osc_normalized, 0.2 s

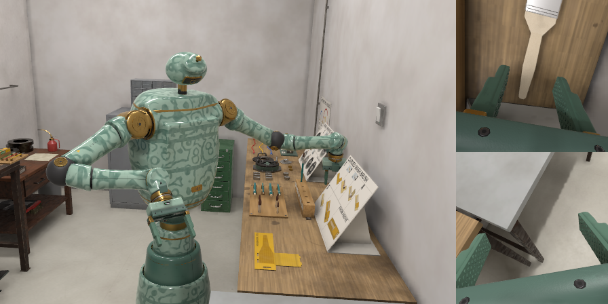R 439 -350 158, 74 -19 -65, -25 -97 -1, 100. L 422 632 102, -7 11 -99, 81 59 1, 51. Base. Camera 1300 -1061 729, -66 71 -26, 73 69 3

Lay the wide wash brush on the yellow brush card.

[0.000, 0.000, 0.000, 0.000, 0.000, 0.000, -0.82, 0.002, 0.001, -0.099, 0.000, 0.000, 0.000, 0.08, 0.000, 0.000, 0.000]
